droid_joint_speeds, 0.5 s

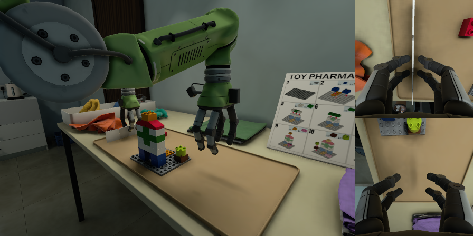R joints 2 -19 54 74 127 139 120, 454 -210 865, 0 0 -100, 100 8 0, 55, tips 18 -35 147, 18 35 147, -18 35 146, -18 -35 147. L joints 10 -25 73 43 36 -110 120, 458 264 805, 0 0 -100, 8 -100 0, 15, tips 18 15 146, 18 -16 146, -18 -16 147, -18 15 147. Torso joints 744. Base. Camera 118 -455 1031, 63 74 -24, 75 -66 -3

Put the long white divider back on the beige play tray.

[0.00, 0.00, 0.00, 0.00, 0.00, 0.00, 0.00, 0.57, 0.000, 0.000, 0.000, 0.000, 0.000, 0.000, 0.000, 0.000, 0.000, 0.000, 0.000, 0.000, 0.00, -0.02, 0.05, 0.01, 0.02, -0.04, 0.02, 0.59, 0.000, 0.039, 0.000, 0.000, -0.037, 0.000, 0.000, -0.037, 0.000, 0.000, 0.040, 0.000, 0.000, 0.000, 0.000, 0.000]
